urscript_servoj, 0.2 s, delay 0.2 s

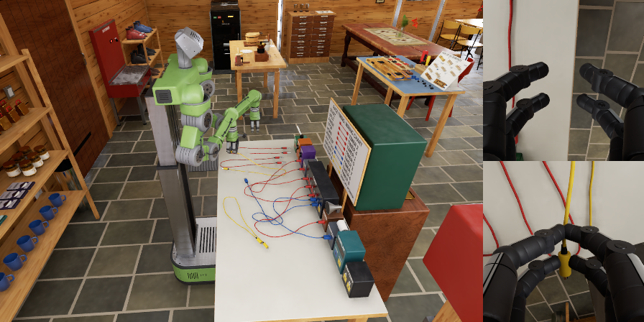R joints -64 -35 87 57 126 140 -62, 240 127 915, 1 0 -100, -31 -95 0, 0, tips 18 -3 145, 18 6 146, -18 12 145, -18 -10 146. L joints 34 -18 63 70 64 -153 -60, 399 413 902, 0 0 -100, 0 100 0, 30, tips 18 23 147, 18 -23 147, -18 -23 147, -18 23 147. Torso joints 729. Base. Camera 239 -1412 1918, 3 82 -57, 100 -5 -3
servoj([-1.1210, -0.6039, 1.5113, 0.9960, 2.1919, 2.4413, -1.0780]) # right
rq_move(255) # right
set_thumb([0.018, -0.003, 0.145]) # right
set_index([0.018, 0.006, 0.146]) # right
set_middle([-0.018, 0.012, 0.145]) # right
set_ring([-0.018, -0.010, 0.146]) # right
servoj([0.5911, -0.3183, 1.0981, 1.2189, 1.1186, -2.6672, -1.0409]) # left
rq_move(194) # left
set_thumb([0.018, 0.023, 0.147]) # left
set_index([0.018, -0.023, 0.147]) # left
set_middle([-0.018, -0.023, 0.147]) # left
set_ring([-0.018, 0.023, 0.147]) # left
set_torso([0.729])
set_base([0.000, 0.000, 0.0000])

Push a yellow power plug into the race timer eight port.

servoj([-0.8746, -0.8390, 1.5429, 1.4757, 2.0686, 2.5948, -1.0510]) # right
set_thumb([0.019, 0.027, 0.123]) # right
set_index([0.018, -0.038, 0.108]) # right
set_middle([-0.018, -0.032, 0.113]) # right
set_ring([-0.018, 0.035, 0.110]) # right
servoj([0.5915, -0.3199, 1.1048, 1.2156, 1.1226, -2.6720, -1.0372]) # left
set_torso([0.727])
